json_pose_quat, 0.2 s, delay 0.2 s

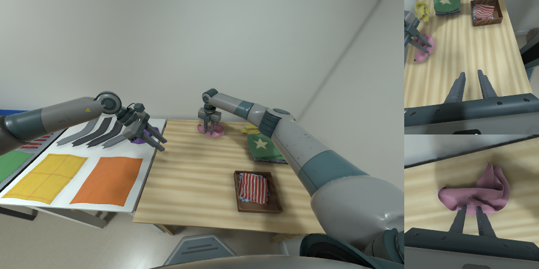R 744 -121 25, -1 0 -100, -50 -87 0, 28. L 539 127 180, -9 -52 -85, -99 13 2, 36. Base. Camera 136 -8 660, 68 -8 -73, -11 -99 0
{"right": {"position": [0.744, -0.121, 0.025], "rotation": [0.001, -0.966, 0.257, 0.004], "gripper": 0.028}, "left": {"position": [0.539, 0.127, 0.180], "rotation": [0.213, 0.636, -0.722, 0.173], "gripper": 0.036}, "base": [0.000, 0.000, 0.000]}

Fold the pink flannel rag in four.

{"right": {"position": [0.744, -0.122, 0.022], "rotation": [0.000, -0.965, 0.261, 0.000]}, "left": {"rotation": [0.214, 0.632, -0.725, 0.173]}, "base": [0.000, 0.000, 0.001]}
